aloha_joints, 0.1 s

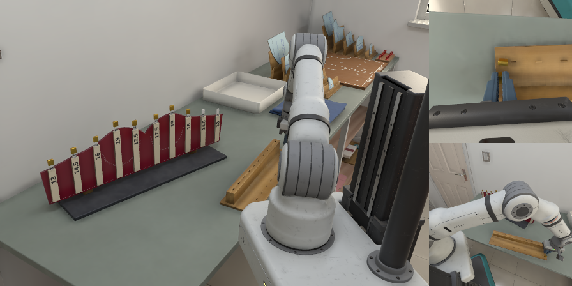R joints 113 63 70 0 47 -74, -201 -621 27, 0 -1 -100, 63 78 -1, 6. Torso joints 532. Base. Camera 461 682 768, -25 -85 -46, -97 26 4
[1.969, 1.092, 1.221, 0.001, 0.818, -1.291, 0.06, 0.532, 0.000, 0.000, 0.000]

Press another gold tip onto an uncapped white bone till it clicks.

[1.968, 1.081, 1.224, 0.001, 0.826, -1.290, 0.00, 0.532, 0.000, 0.000, 0.000]
